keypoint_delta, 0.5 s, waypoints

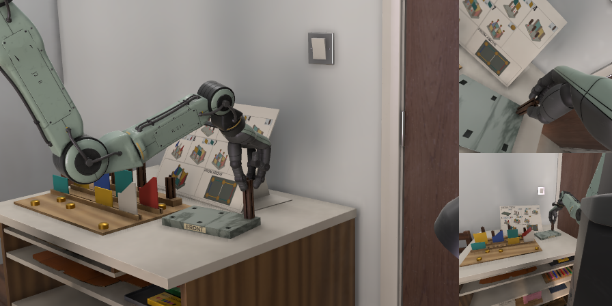R 30 467 1804, 2 100 -1, 65 -1 76, 15, tips 20 38 149, 31 72 150, 8 72 150, -14 52 67. Base. Camera 581, -1 21 98, 100 4 0

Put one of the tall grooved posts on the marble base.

R500500500491500490509500510t500494500i500507500m500508500r500498504 B500500500
